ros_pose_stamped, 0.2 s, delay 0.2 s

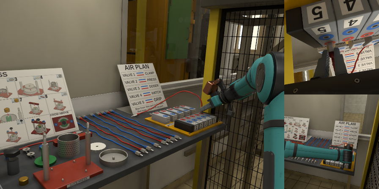R 572 -727 74, 79 -9 -60, 12 99 1, 12. Base. Camera 99 385 402, 61 -76 -22, -78 -63 4
pose: {position: {x: 0.5721, y: -0.7273, z: 0.0735}, orientation: {x: 0.057, y: 0.894, z: -0.024, w: 0.444}}
gripper: {position: 0.0117}
base: {forward: 0.0000, left: 0.0000, turn_left: 0.000}

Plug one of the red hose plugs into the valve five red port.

pose: {position: {x: 0.5721, y: -0.7272, z: 0.0737}, orientation: {x: 0.057, y: 0.894, z: -0.023, w: 0.444}}
gripper: {position: 0.0267}
